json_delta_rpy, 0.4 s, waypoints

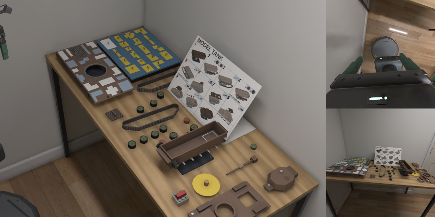R 337 56 1129, 0 0 -100, 0 -100 0, 110. Base. Camera -372 -1239 2102, 61 42 -68, 61 -79 5

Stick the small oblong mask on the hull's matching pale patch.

{"arm": {"position": {"x": 0.5, "y": 0.6, "z": -0.2}, "rotation": {"roll": 0.0, "pitch": 0.1, "yaw": 0.0}}, "base": {"forward": 94.8, "left": 15.5, "turn_left": -4.8}}
